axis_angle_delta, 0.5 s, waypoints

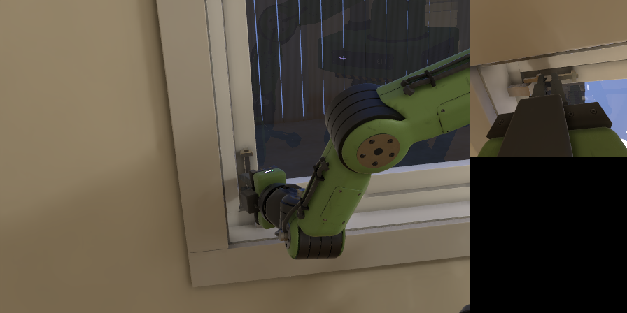R 587 47 705, 86 -49 -13, 11 -6 99, 14. Camera -89 825 1168, 63 -69 -37, -76 -65 -8

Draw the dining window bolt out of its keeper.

position: 0.0 0.0 1.4; rotation: 0.45 0.89 -0.04 0.5; gripper: 0.0
